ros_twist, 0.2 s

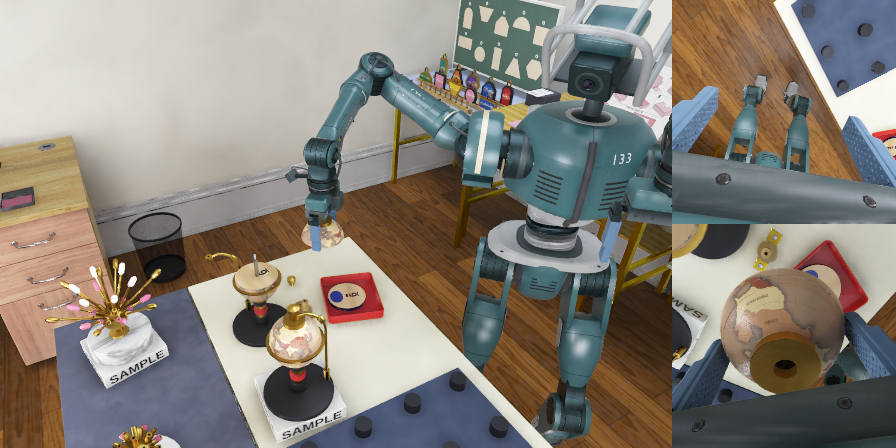R 228 -542 1029, 0 1 -100, -100 3 0, 100. L 479 44 1256, 0 0 -100, 0 -100 0, 110. Base. Camera 1189 -229 1723, -80 -24 -55, -28 96 -1

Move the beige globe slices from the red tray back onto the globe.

right_twist: {linear: {x: 0.123, y: -0.172, z: 0.022}, angular: {x: -0.02, y: 0.00, z: 0.39}}
right_gripper: {position: 0.094}
left_twist: {linear: {x: 0.000, y: 0.000, z: 0.000}, angular: {x: 0.00, y: 0.00, z: 0.00}}
left_gripper: {position: 0.110}
cmd_vel: {linear: {x: 0.000, y: 0.000}, angular: {z: 0.00}}
